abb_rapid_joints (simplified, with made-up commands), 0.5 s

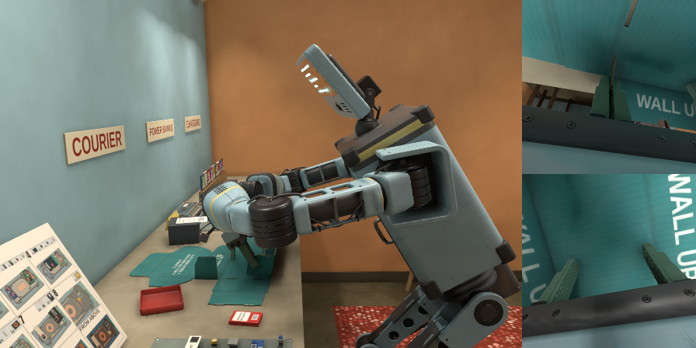R joints 99 26 -76 100 78 -77 -19, 495 -19 17, 1 35 -94, 100 -2 0, 90. L joints 110 27 -85 87 106 -104 62, 458 130 55, -48 0 -88, -1 -100 0, 3. Torso joints 362. Base. Camera 292 1267 494, 12 -98 -16, -99 -11 -4
T_ROB_R: MoveAbsJ [98.6,25.8,-76.3,99.5,78.1,-77.4,-19.2], v10, fine, tool0;
T_ROB_R: g_MoveTo 90.0;
T_ROB_L: MoveAbsJ [110.4,27.4,-85.2,87.1,106.3,-104.1,61.9], v10, fine, tool0;
T_ROB_L: g_MoveTo 3.0;
Set_torso [362.1];
Set_base [0.0,0.0,0.0];

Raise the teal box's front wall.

T_ROB_R: MoveAbsJ [97.8,25.6,-77.2,98.9,77.2,-76.8,-19.9], v20, fine, tool0;
T_ROB_L: MoveAbsJ [108.7,26.9,-86.0,85.8,104.0,-102.4,61.0], v40, fine, tool0;
T_ROB_L: g_MoveTo 4.2;
Set_base [-0.1,0.0,0.0];
